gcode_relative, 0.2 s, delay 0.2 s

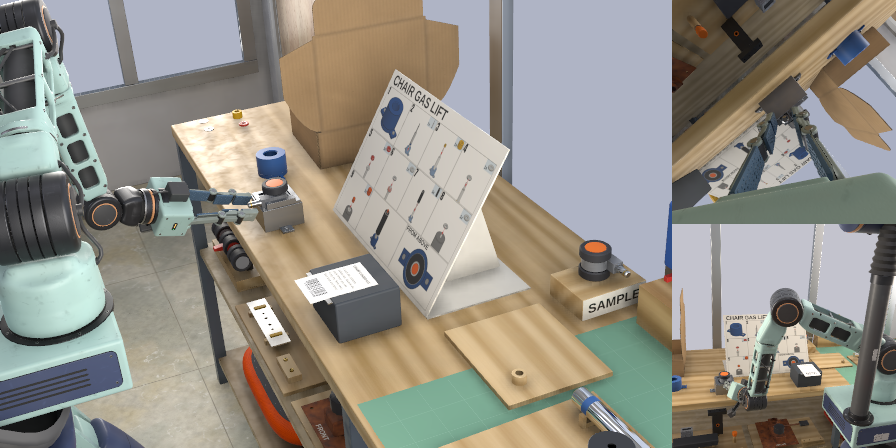R 399 437 836, 93 15 -32, 0 90 43, 28. Base. Camera 45 -1158 1668, 28 83 -48, 93 -36 -8

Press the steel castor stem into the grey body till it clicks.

G91 G1 X-23.4 Y-0.3 Z22.0 A0.0 B0.0 C0.0 S51.5
